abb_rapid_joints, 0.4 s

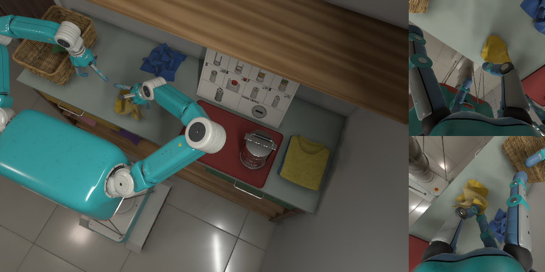R joints 126 69 -110 127 139 -34 54, 360 -84 229, 0 61 -79, 100 0 0, 0, tips 0 -2 123, 80 0 120, 0 4 127, -76 0 122. L joints 109 52 -73 108 -64 94 70, 386 119 263, -1 0 -100, 98 -17 -1, 31, tips 0 22 123, 96 0 108, 0 -22 123, -90 0 114. Torso joints 380. Base. Camera -44 -583 1330, 31 14 -94, 40 -92 0
T_ROB_R: MoveAbsJ [125.8,69.5,-110.5,126.5,138.7,-33.7,53.7], vmax, fine, tool0;
T_ROB_R: g_MoveTo 0.0;
T_ROB_R: Set_thumb [0.0,-2.5,123.3];
T_ROB_R: Set_index [80.3,0.0,120.4];
T_ROB_R: Set_middle [0.0,4.4,127.2];
T_ROB_R: Set_ring [-75.6,0.0,121.8];
T_ROB_L: MoveAbsJ [109.0,52.4,-73.0,107.6,-64.3,93.5,69.9], vmax, fine, tool0;
T_ROB_L: g_MoveTo 30.5;
T_ROB_L: Set_thumb [0.0,22.0,122.9];
T_ROB_L: Set_index [96.0,0.0,108.4];
T_ROB_L: Set_middle [0.0,-21.9,122.9];
T_ROB_L: Set_ring [-89.8,0.0,114.0];
Set_torso [379.9];
Set_base [0.0,0.0,0.0];

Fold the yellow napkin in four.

T_ROB_R: MoveAbsJ [127.1,68.8,-110.5,125.8,138.8,-35.3,54.8], vmax, fine, tool0;
T_ROB_R: g_MoveTo 0.4;
T_ROB_R: Set_thumb [0.0,25.1,100.2];
T_ROB_R: Set_index [84.9,0.0,117.2];
T_ROB_R: Set_middle [0.0,-41.4,86.1];
T_ROB_R: Set_ring [-75.7,0.0,121.8];
T_ROB_L: MoveAbsJ [108.3,54.2,-72.5,108.4,-64.1,92.7,70.2], vmax, fine, tool0;
T_ROB_L: g_MoveTo 30.2;
T_ROB_L: Set_thumb [0.0,21.8,122.8];
T_ROB_L: Set_index [95.9,0.0,108.8];
T_ROB_L: Set_middle [0.0,-22.3,123.1];
T_ROB_L: Set_ring [-93.1,0.0,110.8];
